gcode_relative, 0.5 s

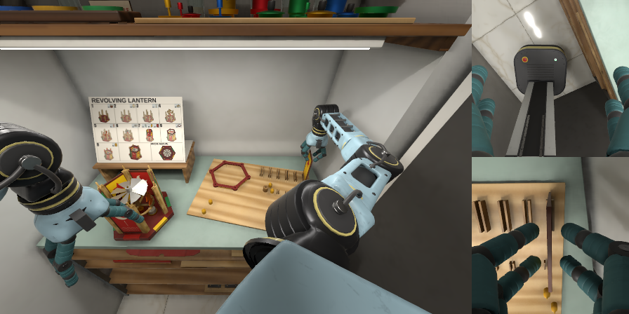R 101 -783 961, -1 -9 -100, -95 -31 4, 19, tips 19 -18 131, 19 18 131, -19 18 131, -19 -18 131. L 403 -80 1114, 0 0 -100, 0 -100 0, 112, tips 19 66 131, 19 -66 131, -19 -66 131, -19 66 131. Base. Head -60 39. Camera 95 -78 1459, 39 -67 -63, -86 -50 0

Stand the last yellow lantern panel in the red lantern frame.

T1 G91 G1 X0.0 Y0.0 Z0.0 A0.0 B0.0 C0.0 S10.2
T1 M100 (thumb) 0.0 5.4 0.0
T1 M100 (index) 0.0 -5.2 0.1
T1 M100 (middle) 0.0 -6.5 0.1
T1 M100 (ring) 0.0 5.2 0.0
